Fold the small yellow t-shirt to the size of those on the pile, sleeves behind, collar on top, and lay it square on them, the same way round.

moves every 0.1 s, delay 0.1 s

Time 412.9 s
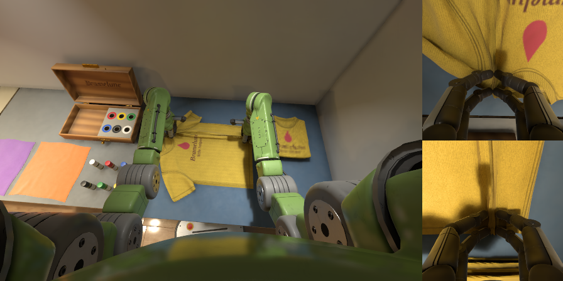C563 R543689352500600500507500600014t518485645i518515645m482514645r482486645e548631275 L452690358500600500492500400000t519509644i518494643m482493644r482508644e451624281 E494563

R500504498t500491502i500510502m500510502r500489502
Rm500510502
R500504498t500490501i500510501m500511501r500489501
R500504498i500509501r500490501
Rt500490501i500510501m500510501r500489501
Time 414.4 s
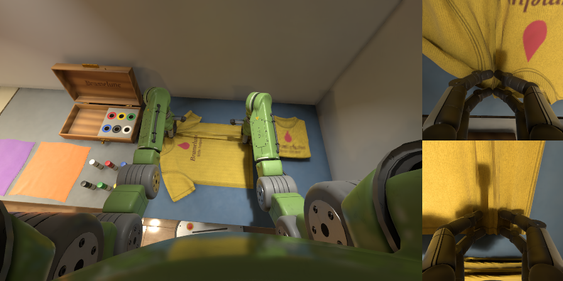C563 R543689351500600500507500600018t518481644i518515643m482515642r482485642e547631274 L452690358500600500492500400000t519509644i518494643m482493644r482508644e451624281 E494563

R500501499t500501502i500501503m500498502r500502502
Rt500499503i500504504m500501503r500500503
R500501500t500498502i500504503m500502502r500498502
R500502500t500498502i500504503m500502502r500498502
Rt500498502i500504503m500502502r500497502
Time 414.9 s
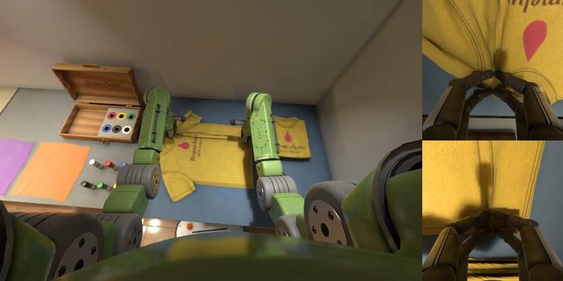C563 R543690351500600500507500600004t518488644i518508643m482509643r482491643e548631274 L452690358500600500492500400000t519509644i518494643m482493644r482508644e451624281 E494563

Rt500497502i500505502m500504502r500496502
Rt500491502i500511502m500511502r500490502
Rt500484502i500518502m500518502r500483502
Rt500483502i500519502m500520502r500481502
Rt500484502i500518502m500518502r500482502
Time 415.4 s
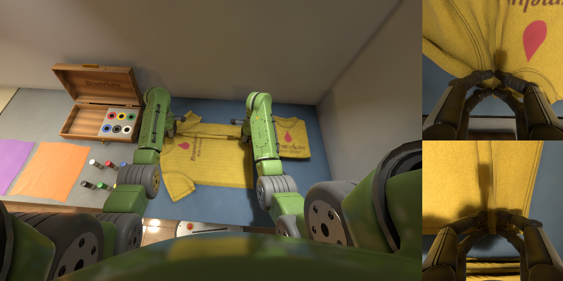C563 R543689352500600500507500600023t518480645i518518645m482518645r482482645e548631275 L452690358500600500492500400000t519509644i518494643m482493644r482508644e451624281 E494563

Rt500487501i500515501m500515501r500485501
Rt500490501i500513501m500512501r500487501
Rt500492501m500510501r500489501
R500504498t500492500i500511501m500511501r500489501
R500503498r500489501
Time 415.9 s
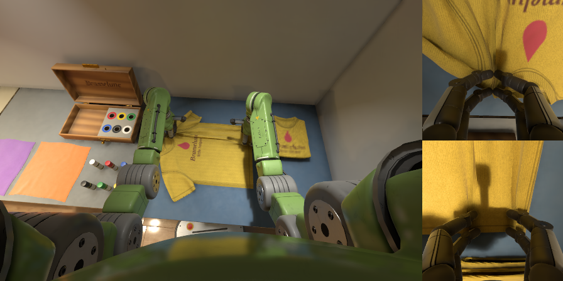C563 R543689352500600500507500600050t518467646i518533646m482532646r482468646e548631275 L452690358500600500492500400000t519509644i518494643m482493644r482508644e451624281 E494563

Rt500494500m500509501
R500503498t500503500i500496500m500496500r500504500
Rt500514498i500481497m500481497r500519497
Rt500524495i500467491m500467491r500533491
Rt500526492i500464487m500464487r500536487
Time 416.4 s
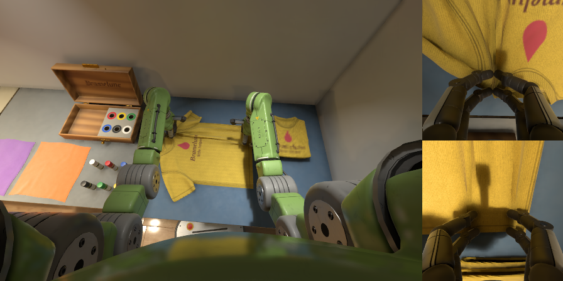C563 R543689352500600500507500600042t518471645i518528645m482528645r482472645e548631275 L452690358500600500492500400000t519509644i518494643m482493644r482508644e451624281 E494563

Rt500516496i500479493m500479493r500521493
R500497500t500505500i500496501m500495501r500505501
R500489499t500499504i500505506m500501504r500500504
R500483499t500498503i500506505m500502504r500498504
R500485499500498500500i500505504m500502503
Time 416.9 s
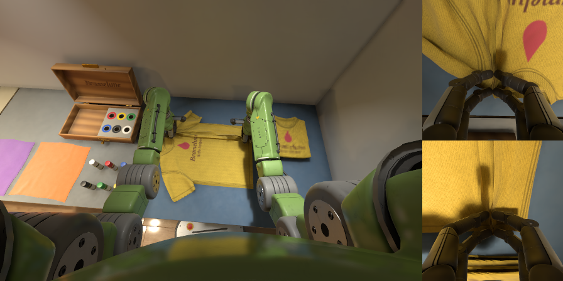C563 R543687351500600500507500600004t518488643i518507642m482509642r482491642e547630274 L452690358500600500492500400000t519509644i518494643m482493644r482508644e451624281 E494563

R500490499499495500500t500498501i500504502m500502502r500498502
R500496499499489500500t500494502i500508502m500507502r500493502
R500499500500484500500t500486502i500516502m500516502r500484502
R500500500501482500500t500483502i500520502m500520502r500480502
R500499500501482500500t500498501i500505501m500506501r500494501
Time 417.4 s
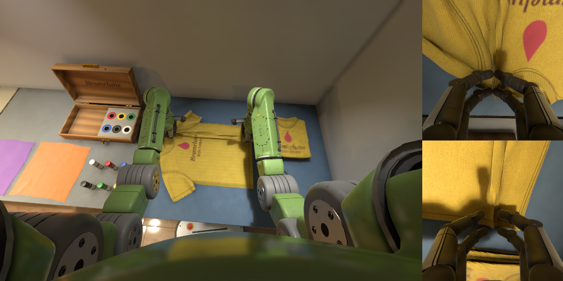C563 R543683351500600500488500599027t518477646i518520646m482520646r482481646e547629274 L452690358500600500492500400000t519509644i518494643m482493644r482508644e451624281 E494563

R501499500500482500500t500498500i500504500m500504500r500495500
R501500500500482501500t500496500i500505500m500505500r500495500
R501500501500482501500
R501500501501482500500t500498500i500503500m500502500r500498500
R501499501501482500500t500499500i500502500m500502500r500498500
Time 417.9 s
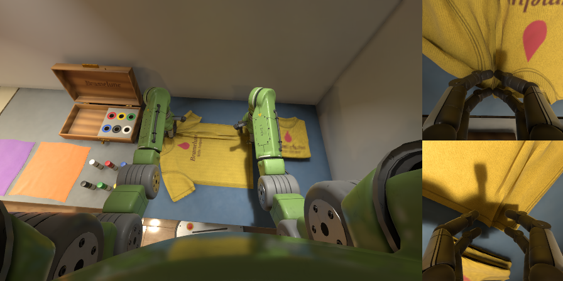C563 R544683351499600500455499589046t518469647i518530646m482531647r482470646e548628274 L452690358500600500492500400000t519509644i518494643m482493644r482508644e451624281 E494563

R501500500500482500500
R501500501500482500500
R501500501501482501500
R501500502501482501500
R502500502500482500500t500501500i500499500m500498500r500501500
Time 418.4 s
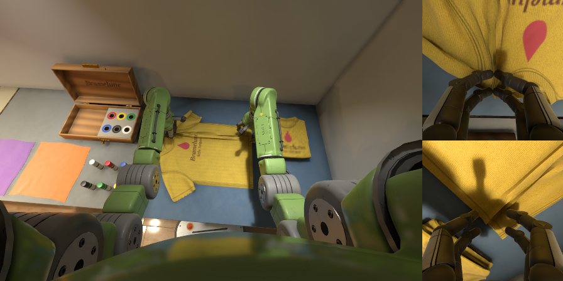C563 R545683352498600501427497568047t518469647i518531646m482531647r482469646e548627275 L452690358500600500492500400000t519509644i518494643m482493644r482508644e451624281 E494563

R502499502500482500500m500499500
R502499502500482500500
R502500502501482500500
R501500502501483501500t500501500i500499500m500498500r500501500
R502500502500483501500m500499500
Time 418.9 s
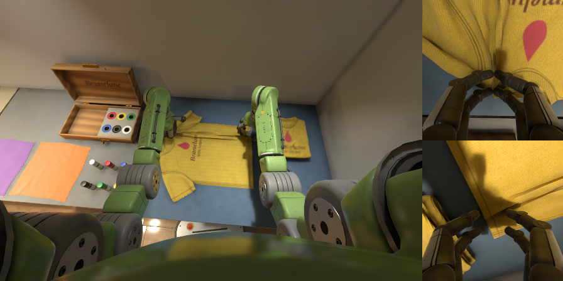C563 R546683353497600501408497539046t518469647i518531646m482531647r482469646e548626276 L452690358500600500492500400000t519509644i518494643m482493644r482508644e451624281 E494563

R502499503500482500500
R502499504501482500500m500501500
R502499503501484500500
R501499501500490500500
R500500500500497500500
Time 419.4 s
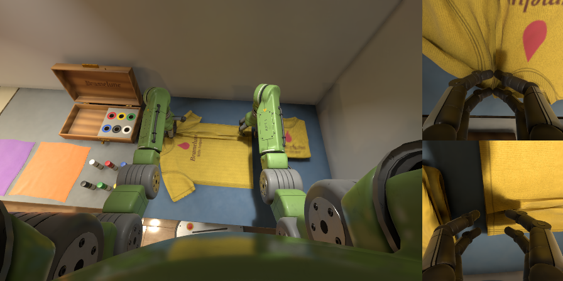C563 R547683355496600500400496508044t518470647i518530646m482530647r482470646e549625278 L452690358500600500492500400000t519509644i518494643m482493644r482508644e451624281 E494563

hold
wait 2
R500500500
R500501506
R500502512
R500502513
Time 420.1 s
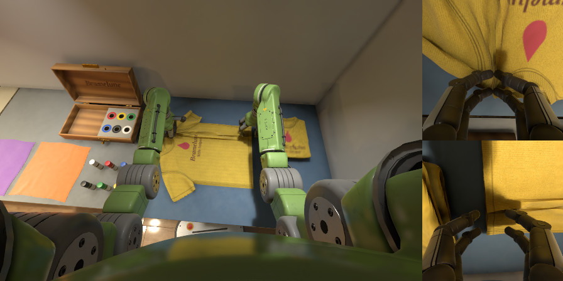C563 R547684356496600500400496507044t518470647i518530646m482530647r482470646e549625279 L452690358500600500492500400000t519509644i518494643m482493644r482508644e451624281 E494563

R500504509
R500508505
R500510502
R500506501
hold
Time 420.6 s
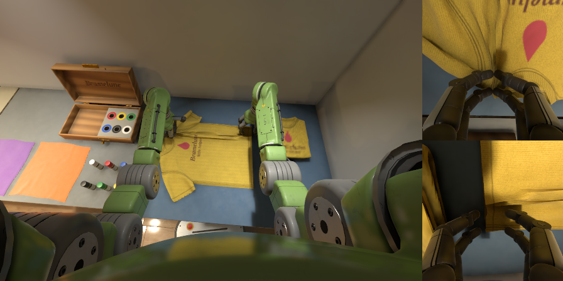C563 R547687361496600500400496507044t518470647i518530646m482530647r482470646e549625284 L452690358500600500492500400000t519509644i518494643m482493644r482508644e451624281 E494563

hold
hold
R499501499
hold
R500501499
R500501500
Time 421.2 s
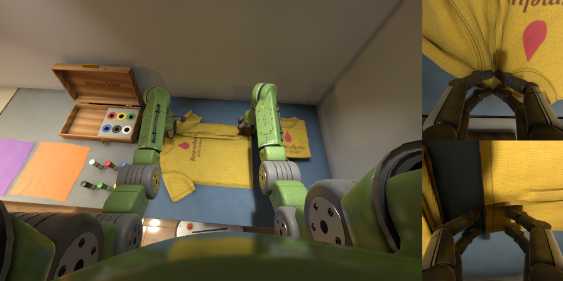C563 R547688361496600500400496507044t518470647i518530646m482530647r482470646e549625284 L452690358500600500492500400000t519509644i518494643m482493644r482508644e451624281 E494563

R500501500
R499501500
R499501499
R500502499
R500502500
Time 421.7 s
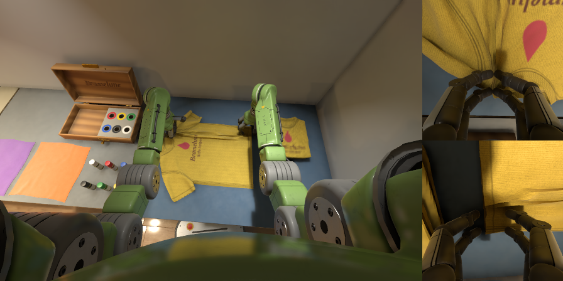C563 R547689361496600500400496507044t518470647i518530646m482530647r482470646e549625284 L452690358500600500492500400000t519509644i518494643m482493644r482508644e451624281 E494563

R500502500t500499500
Rr500499500
hold
Rr500499501
Ri500501501
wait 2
R499503499t500502500i500497500m500497500r500503500
Rt500508498i500489497m500489497r500511497
R498502500t500516495i500478493m500478493r500522493
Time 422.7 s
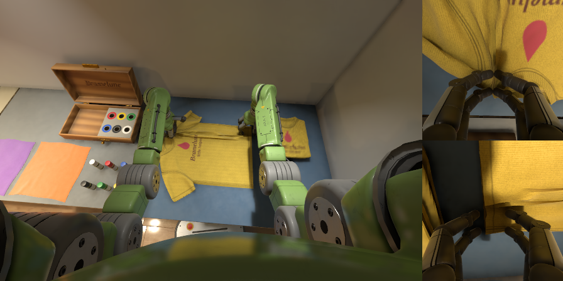C563 R547689361496600501400496508044t518470647i518530647m482530647r482470646e549625284 L452690358500600500492500400000t519509644i518494643m482493644r482508644e451624281 E494563

R497502500t500523492i500467487m500467487r500534487
R497501500t500522492i500470487m500470488r500530488
R497501499t500511498i500486496m500487497r500513497
R497501499t500501502i500500503m500498502r500503502
R498502499t500496503i500507505m500505504r500495504
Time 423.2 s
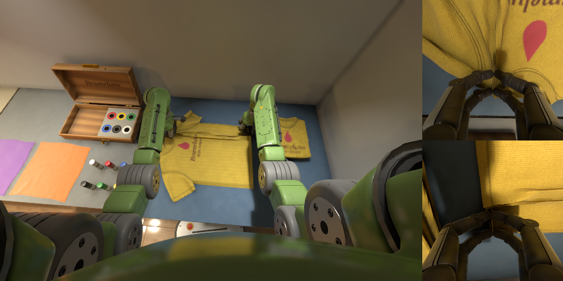C563 R545690361496600500400496507000t518490641i518505639m482508641r482493640e548625284 L452690358500600500492500400000t519509644i518494643m482493644r482508644e451624281 E494563

R498503499t500496502i500508504m500505503r500495503
R497503500500500501500t500494503i500510504m500507503r500492503
R497503499i500509504m500508504r500493503
R497503499t500495503i500508503m500508503r500494502
R497504499i500504502m500504502r500497501
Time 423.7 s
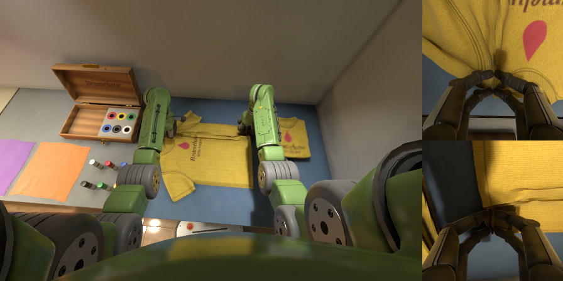C563 R544690362496600501400495507010t519486644i518512644m482512644r482487645e548625285 L452690358500600500492500400000t519509644i518494643m482493644r482508644e451624281 E494563

R497504499t500502500i500496499m500496499r500505499
R497503499t500510496i500485494m500485494r500517493
R497503499t500519492i500474487m500474487r500528486
R496503499t500524488i500471482m500471482r500530482
Ri500475485m500472483 L500503499
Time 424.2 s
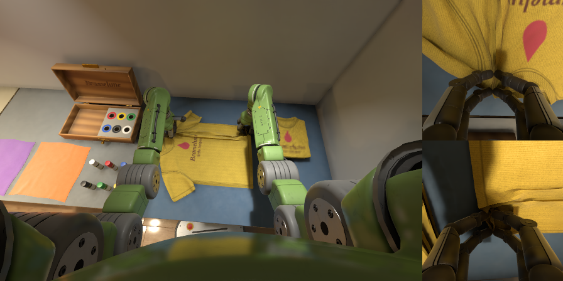C563 R543690362496600500400496507000t519489643i518505642m482507643r482492643e548625285 L452690358500600500492500400000t519509644i518494643m482493644r482508644e451624281 E494563

R497501499m500472483r500529483
R496501499i500475485
R496502500t500520490
R497502500
R497502499
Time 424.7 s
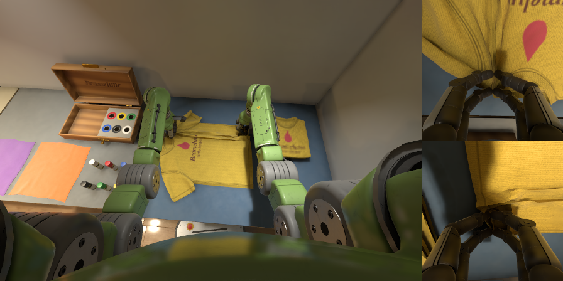C563 R542690362496600500400496507000t519490643i518504642m482507643r482492643e547625285 L452690358500600500492500400000t519509644i518494643m482493644r482508644e451624281 E494563

Ri500474484r500529482
Rm500471482
hold
R499503499r500530482
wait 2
R499497499500500499500 L500497499
R498491498500500498500 L500491499500499499500
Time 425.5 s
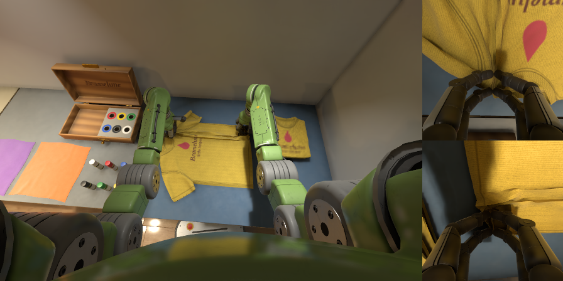C563 R541690362496600500400496507000t519490644i518504642m482507643r482492643e547625285 L452689358500600500492500400000t519509645i518494643m482493644r482508644e451624281 E494563

R499486499500500497500t500521489i500474483 L500487500501499499500
R499485498500500497500 L500486498501499500500
R499485498501499498500m500470482 L500485498502499500500
R499486499502498500500 L500485498503499500500
R499486500503499500500i500473483 L499487498503498500500
